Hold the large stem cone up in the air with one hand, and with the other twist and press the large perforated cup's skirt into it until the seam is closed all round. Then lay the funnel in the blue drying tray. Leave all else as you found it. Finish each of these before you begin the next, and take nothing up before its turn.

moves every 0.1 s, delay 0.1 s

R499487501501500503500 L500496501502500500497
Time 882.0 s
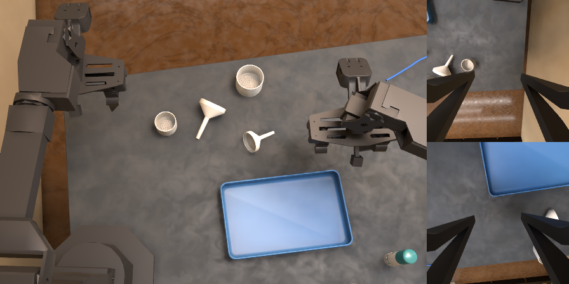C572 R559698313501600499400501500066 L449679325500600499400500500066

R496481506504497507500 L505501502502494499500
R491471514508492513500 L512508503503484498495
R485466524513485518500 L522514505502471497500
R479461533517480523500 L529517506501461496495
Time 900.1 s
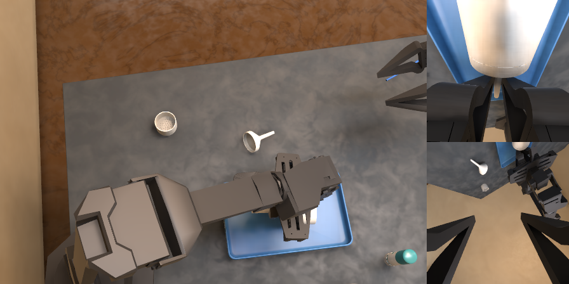C572 R569667329408536487495456410066 L528717285475597492500492400008

L500500499
L500501499
L500503499
L500505499
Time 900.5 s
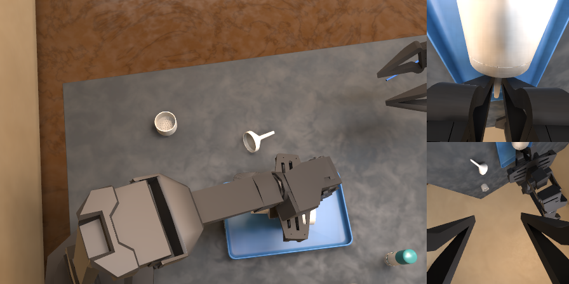C572 R569667329408536487495456410066 L528718285474596492500492400008

L501507499
L501508499
L501508500
L500508500
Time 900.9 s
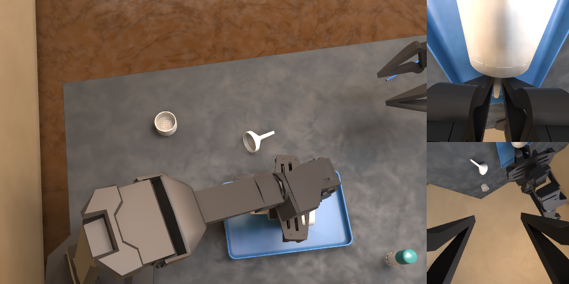C572 R569667329408536487495456410066 L528720285474596492500491400008

L500508500
L500508500
R500489499502500502500 L503494501501500498500
L501494500500500499500
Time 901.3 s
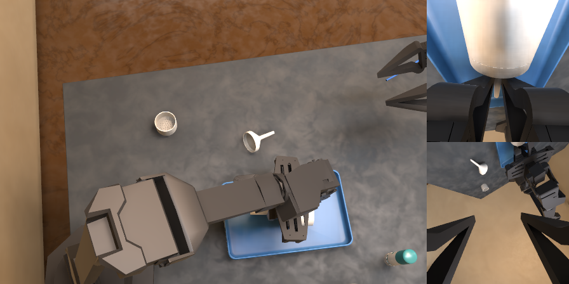C572 R569667329408536487495456410066 L528721285474596492499492400008

hold
hold
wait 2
L502494500501500499522
L501494500
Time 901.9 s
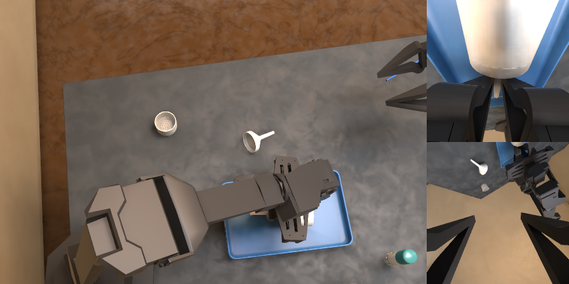C572 R569667329408536487495456410066 L528721285474596492499491400008

hold
hold
hold
hold
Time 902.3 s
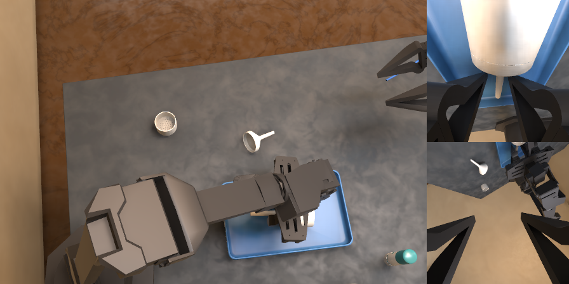C572 R569667329408536487495456410066 L528721285474596492500492400030

hold
hold
L502493500500500499504
L502484500
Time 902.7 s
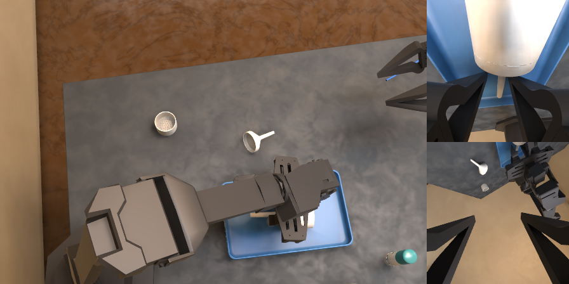C572 R569667329408536487495456410066 L528721285474596492500492400030

L502470501500500499508
L502452503
L501434505501500496518
L494423507
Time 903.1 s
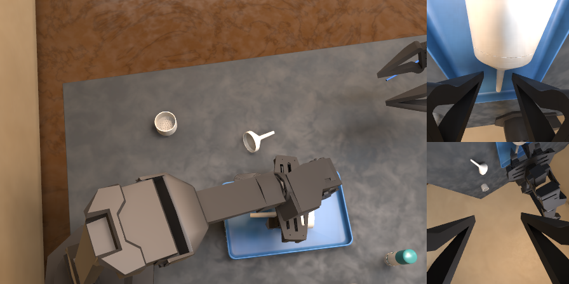C572 R569667329408536487495456410066 L527718285470595491500490400040

L485421507502500495517
L480429507
L480441506
L486457505
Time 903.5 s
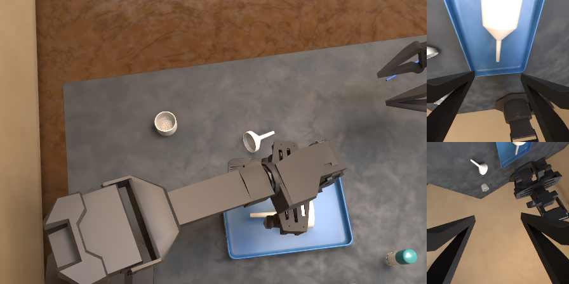C572 R569667329408536487495456410066 L523699286471595491499490401066

L492470503
hold
hold
hold
